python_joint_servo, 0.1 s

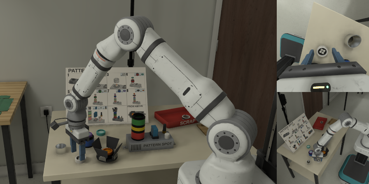R joints 44 48 96 0 35 111, 469 -398 37, 0 0 -100, 43 -90 0, 62. Torso joints 531. Base. Camera 478 619 666, -22 -91 -34, -97 22 4
arm.servo_j([0.771, 0.842, 1.678, -0.003, 0.617, 1.931])
arm.gripper.move(0.062)
torso.move(0.531)
base.move(0.000, 0.000, 0.000)

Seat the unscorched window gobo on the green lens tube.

arm.servo_j([0.781, 0.822, 1.711, -0.003, 0.605, 1.923])
